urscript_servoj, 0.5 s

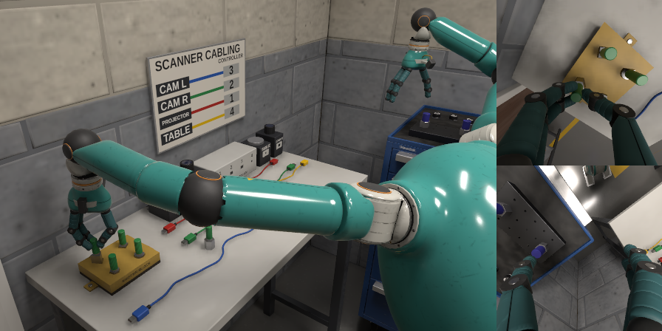R joints 169 100 -107 97 118 -115 -37, 413 -389 266, 0 1 -100, 33 94 1, 126, tips 0 -75 146, 12 74 147, -12 74 147. L joints 113 97 -85 54 -78 92 -147, 505 646 85, 4 4 -100, -65 -76 -6, 4, tips 0 11 145, 12 -10 147, -12 -11 146. Torso joints 364. Base. Camera -291 818 634, 72 -55 -44, -61 -80 0
servoj([2.9511, 1.7372, -1.8663, 1.7004, 2.0538, -2.0142, -0.6521]) # right
rq_move(0) # right
set_thumb([0.000, -0.075, 0.146]) # right
set_index([0.012, 0.074, 0.147]) # right
set_middle([-0.012, 0.074, 0.147]) # right
servoj([1.9735, 1.6952, -1.4870, 0.9505, -1.3628, 1.5988, -2.5708]) # left
rq_move(246) # left
set_thumb([0.000, 0.011, 0.145]) # left
set_index([0.012, -0.010, 0.147]) # left
set_middle([-0.012, -0.011, 0.146]) # left
set_torso([0.364])
set_base([0.000, 0.000, 0.0000])

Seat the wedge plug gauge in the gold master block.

servoj([1.9284, 1.7016, -1.4931, 0.9809, -1.3400, 1.5487, -2.5580]) # left
rq_move(255) # left
set_thumb([0.000, 0.000, 0.141]) # left
set_index([0.012, -0.002, 0.143]) # left
set_middle([-0.012, -0.002, 0.142]) # left
